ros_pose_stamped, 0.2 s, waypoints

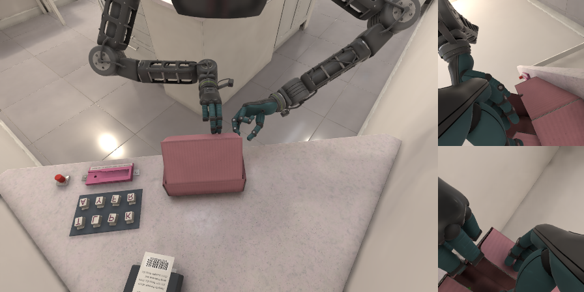R 457 6 139, 77 8 -63, 63 8 78, 37, tips 15 21 124, 23 73 126, 6 73 125, -10 40 66. L 462 96 123, 91 -34 -22, 34 94 -3, 22, tips 15 -28 125, 24 -65 126, 6 -65 125, -10 -41 66. Base. Camera 870 33 666, -55 -2 -83, -4 100 0
right_pose: {position: {x: 0.4569, y: 0.0065, z: 0.1392}, orientation: {x: 0.601, y: 0.674, z: 0.317, w: 0.289}}
right_gripper: {position: 0.0370}
right_thumb: {thumb_x: 0.0147, thumb_y: 0.0208, thumb_z: 0.1244}
right_index: {index_x: 0.0235, index_y: 0.0728, index_z: 0.1256}
right_middle: {middle_x: 0.0057, middle_y: 0.0728, middle_z: 0.1253}
right_ring: {ring_x: -0.0099, ring_y: 0.0401, ring_z: 0.0658}
left_pose: {position: {x: 0.4624, y: 0.0961, z: 0.1230}, orientation: {x: 0.125, y: 0.772, z: -0.121, w: 0.612}}
left_gripper: {position: 0.0222}
left_thumb: {thumb_x: 0.0151, thumb_y: -0.0280, thumb_z: 0.1247}
left_index: {index_x: 0.0239, index_y: -0.0654, index_z: 0.1256}
left_middle: {middle_x: 0.0060, middle_y: -0.0651, middle_z: 0.1253}
left_ring: {ring_x: -0.0098, ring_y: -0.0406, ring_z: 0.0655}
base: {forward: 0.0000, left: 0.0000, turn_left: 0.000}

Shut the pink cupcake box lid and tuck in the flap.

right_pose: {position: {x: 0.4577, y: 0.0068, z: 0.1386}, orientation: {x: 0.598, y: 0.679, z: 0.319, w: 0.283}}
right_gripper: {position: 0.0354}
right_thumb: {thumb_x: 0.0147, thumb_y: 0.0206, thumb_z: 0.1245}
right_index: {index_x: 0.0234, index_y: 0.0726, index_z: 0.1255}
right_middle: {middle_x: 0.0067, middle_y: 0.0725, middle_z: 0.1252}
right_ring: {ring_x: -0.0099, ring_y: 0.0401, ring_z: 0.0659}
left_pose: {position: {x: 0.4578, y: 0.1214, z: 0.1397}, orientation: {x: 0.089, y: 0.821, z: -0.108, w: 0.554}}
left_gripper: {position: 0.0231}
left_thumb: {thumb_x: 0.0149, thumb_y: -0.0274, thumb_z: 0.1238}
left_index: {index_x: 0.0239, index_y: -0.0653, index_z: 0.1256}
left_ring: {ring_x: -0.0098, ring_y: -0.0405, ring_z: 0.0650}
base: {forward: 0.0000, left: -0.0001, turn_left: -0.001}
